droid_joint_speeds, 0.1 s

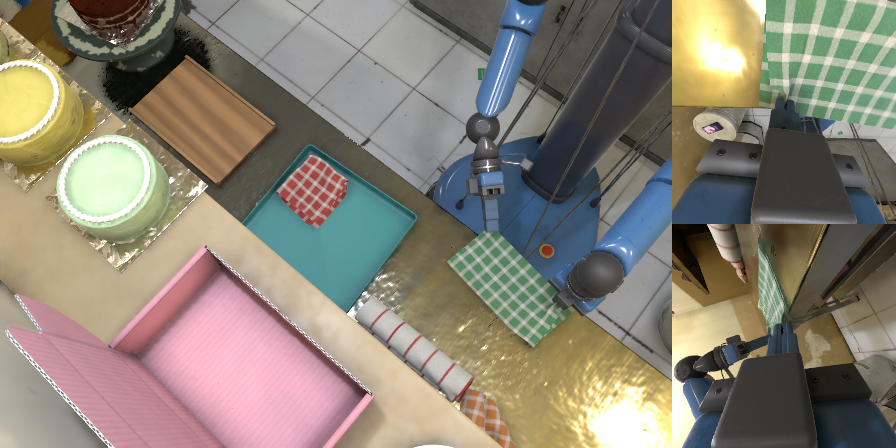R joints -22 -24 88 93 -24 -13, 365 -1 838, 62 69 -37, -26 -27 -93, 2. L joints -1 -6 102 -1 -96 -6, 396 210 844, 0 1 -100, -14 -99 -1, 2. Torso joints 776. Base. Camera 864 76 2078, -20 -26 -94, -68 73 -5

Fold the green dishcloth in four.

[0.02, 0.00, 0.04, -0.10, -0.01, 0.10, 0.84, 0.00, 0.00, 0.00, 0.00, 0.00, 0.00, 0.68, 0.000, 0.000, 0.000, 0.00]
